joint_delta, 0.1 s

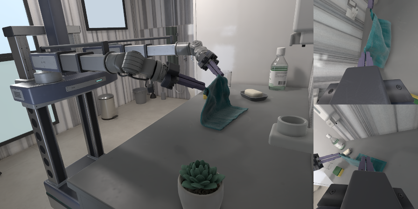R joints 6 128 140 59 -53 -31, 877 -99 1012, 68 61 -41, 33 -75 -57, 2. L joints 6 123 148 58 -53 -127, 880 101 1009, 68 -60 -42, -62 -17 -76, 3. Torso joints 620. Camera 1125 -721 1183, -54 77 -32, 83 55 -8

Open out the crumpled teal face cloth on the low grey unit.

R493494493422483762502 L494494494425481546498
